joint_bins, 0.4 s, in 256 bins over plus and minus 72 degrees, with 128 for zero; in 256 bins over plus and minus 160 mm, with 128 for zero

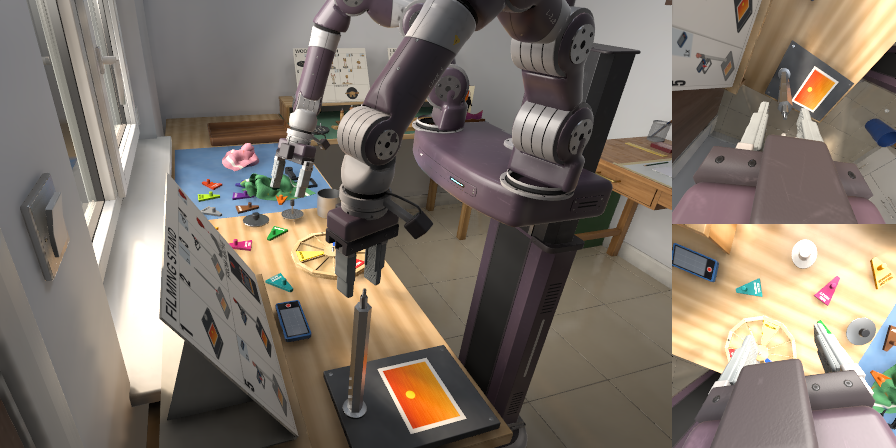R joints 19 30 29 106 80 16 -130, 442 -258 205, 28 19 -94, 54 -84 -1, 82. L joints 16 24 22 95 1 40 -87, 446 296 297, -1 -1 -100, -94 -34 1, 42. Torso joints 795. Base. Camera 651 796 688, -27 -83 -48, -96 29 4

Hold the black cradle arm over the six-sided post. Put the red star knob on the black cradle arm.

128 128 128 128 128 128 128 221 122 144 123 112 136 139 188 164 128 128 128 128
